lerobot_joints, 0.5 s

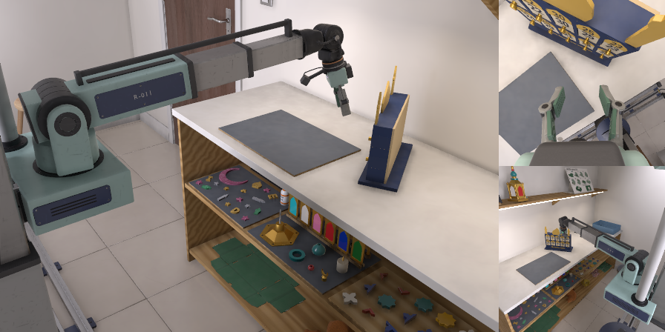R joints 7 96 146 146 -8 -80 27, 851 -125 218, 25 -17 -95, -55 -84 0, 60. Torso joints 692. Base. Camera -218 -1088 801, 52 70 -49, 81 -59 1
{"j1.pos": 6.7, "j2.pos": 95.6, "j3.pos": 146.2, "j4.pos": 146.4, "j5.pos": -7.9, "j6.pos": -79.9, "j7.pos": 26.8, "grip.pos": 62, "t1.pos": 692.2, "forward.pos": 0.0, "left.pos": 0.0, "turn_left.pos": 0.0}

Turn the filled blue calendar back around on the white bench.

{"j1.pos": 8.1, "j2.pos": 98.7, "j3.pos": 163.6, "j4.pos": 163.7, "j5.pos": -0.4, "j6.pos": -87.7, "j7.pos": 1.5, "grip.pos": 62, "t1.pos": 692.2, "forward.pos": 0.0, "left.pos": 0.2, "turn_left.pos": 0.0}
